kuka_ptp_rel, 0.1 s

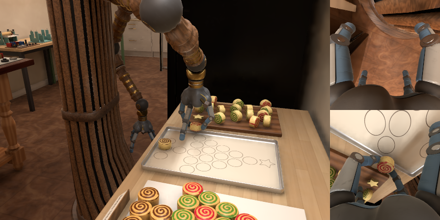R joints 51 82 -131 126 55 -59 -75, 452 -183 926, 3 8 -100, -95 31 0, 46, tips 0 -33 179, 136 0 166, 0 32 179, -136 0 165. L joints -32 -43 5 84 6 -41 86, 65 298 524, -1 0 -100, -47 -88 0, 195, tips 0 110 179, 110 0 179, 0 -110 179, -110 0 179. Torso joints 522. Base. Camera 540 -1284 1442, -19 91 -38, 98 20 0

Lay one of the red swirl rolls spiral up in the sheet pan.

R: PTP_REL {A1 1.81, A2 1.73, A3 -0.41, A4 1.02, A5 0.83, A6 0.79, A7 -1.45}
R: GRIP(30.7)
